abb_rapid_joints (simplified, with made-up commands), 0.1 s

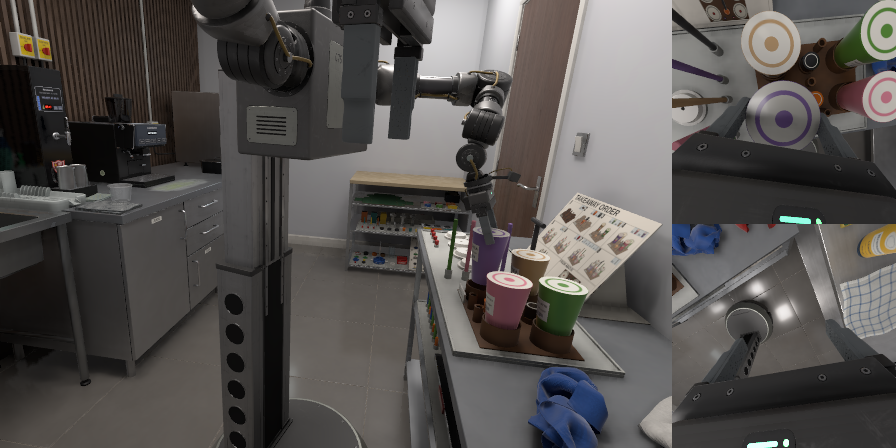R joints -9 125 11 117 -73 30 128, 372 -512 460, 0 0 -100, 0 -100 0, 110. L joints 93 26 -119 122 -63 -34 -4, 486 185 197, 37 -4 -93, -9 -100 0, 90. Torso joints 903. Base. Camera 462 -822 463, -37 89 -27, 92 39 5
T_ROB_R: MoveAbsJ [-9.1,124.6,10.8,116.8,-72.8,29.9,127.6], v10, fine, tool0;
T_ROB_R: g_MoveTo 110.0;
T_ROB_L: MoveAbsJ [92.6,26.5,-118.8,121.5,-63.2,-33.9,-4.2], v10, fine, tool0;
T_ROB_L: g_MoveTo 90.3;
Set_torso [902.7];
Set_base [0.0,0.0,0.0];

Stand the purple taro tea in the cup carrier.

T_ROB_R: MoveAbsJ [-9.0,124.5,10.7,116.8,-72.9,29.9,127.5], v10, fine, tool0;
T_ROB_L: MoveAbsJ [90.0,26.4,-119.2,119.7,-61.5,-35.9,-6.4], v150, fine, tool0;
T_ROB_L: g_MoveTo 82.1;
